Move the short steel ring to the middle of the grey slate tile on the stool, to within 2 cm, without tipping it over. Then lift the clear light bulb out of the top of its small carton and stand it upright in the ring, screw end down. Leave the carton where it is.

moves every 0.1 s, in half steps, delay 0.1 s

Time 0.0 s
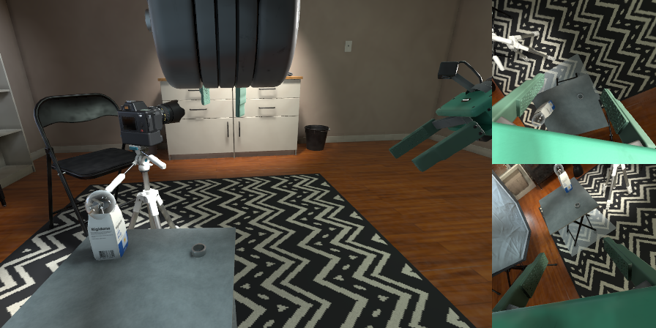C520 R567537356425565508522514597104e617493257 L484522412497596526578518440104e495491306

hold
B502497501
B506489505
B513478510
B520467514
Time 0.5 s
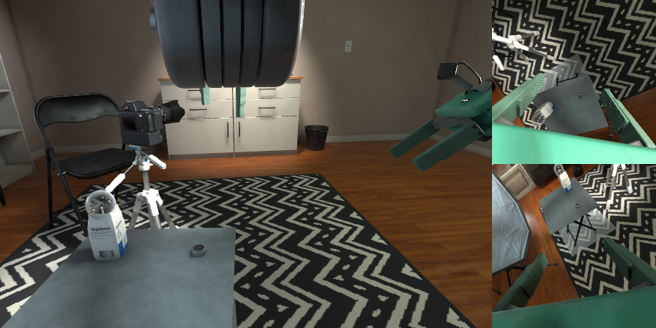C520 R568537357425565507521514597104e619493258 L485522413497596526578518441104e496491307

B526458517
B530451521
B532446523
B534443524
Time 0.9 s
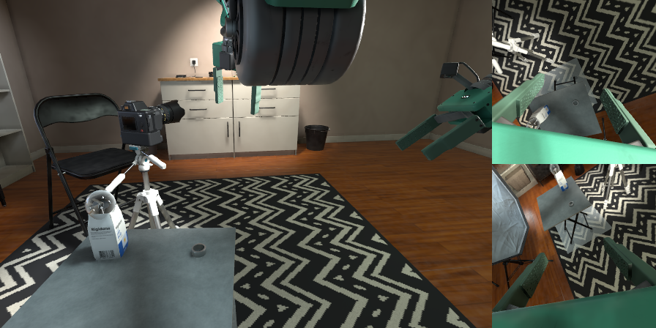C520 R580537371424565503516514598104e634493273 L494522422496596526581518445104e509491316

B535443524
B533446523
B530451522
B526458519
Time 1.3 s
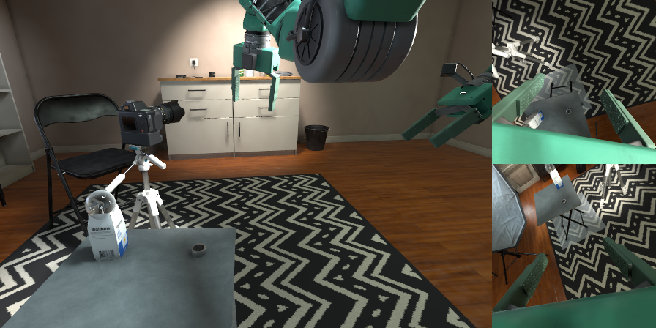C520 R594537390424565498509513599104e655493295 L505522434494596526585519451104e527491329

B520467515
B514476510
B508487506
hold
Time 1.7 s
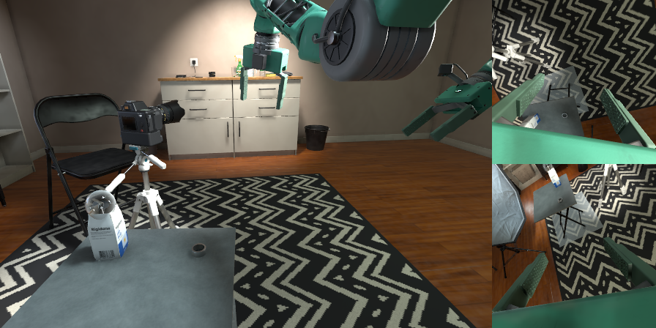C520 R601537400425565495505514599104e667493310 L510522441493596525587518454104e538491338

hold
hold
hold
hold
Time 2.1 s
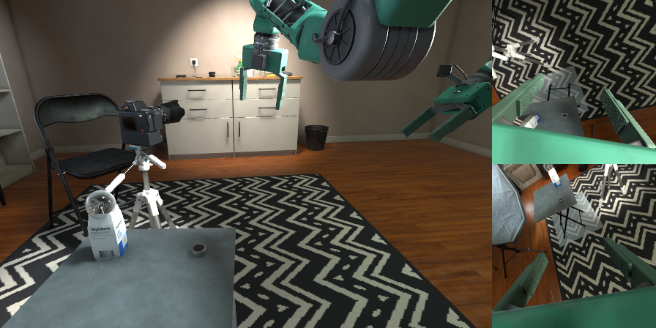C520 R601537400425565495505514599104e668493311 L509522441493596525587518454104e538491339

hold
hold
L493512489503492499460
L485524478505482499460
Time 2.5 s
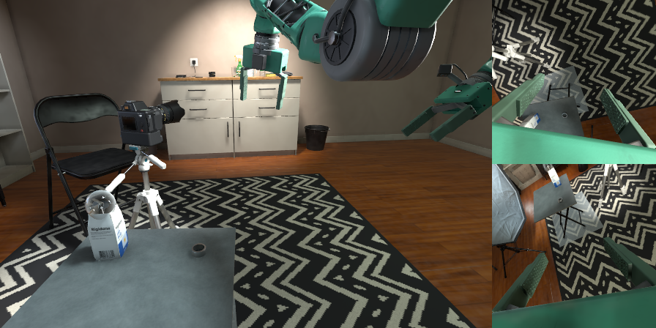C520 R601537400425565495505514599104e668493311 L510522441493596526587519454104e538491339

L471546458508468498460
L461558447510458499500
L456570437511452497500
L454572436513450498460
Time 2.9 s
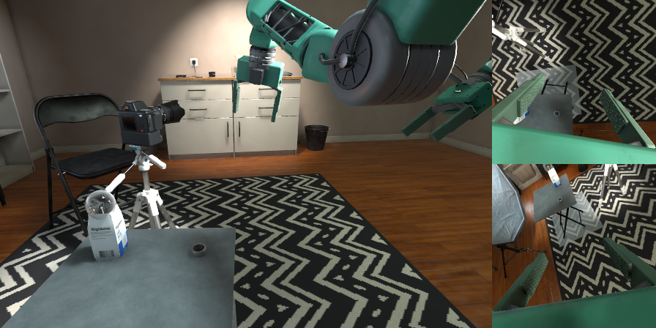C520 R601537400425565495505514599104e668493311 L503531432488595529595519477099e539498330

L453574433514448496460
L453572433514448496463
L451572430513446498500
L450572431513446498500
